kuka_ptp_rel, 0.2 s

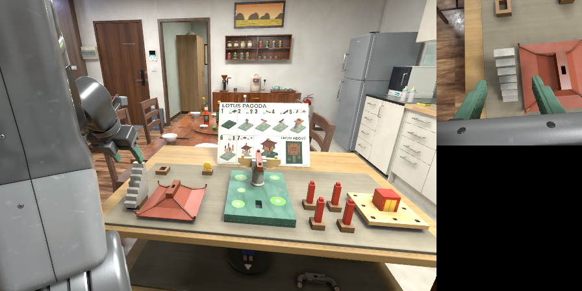R joints -35 14 119 -47 26 -104, 466 145 1044, 54 -1 -84, -2 -100 -1, 60. Torso joints 473. Base. Camera -97 -183 1299, 93 11 -34, 11 -99 0

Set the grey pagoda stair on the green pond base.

PTP_REL {A1 -0.76, A2 1.88, A3 -1.21, A4 0.96, A5 0.61, A6 -0.52}
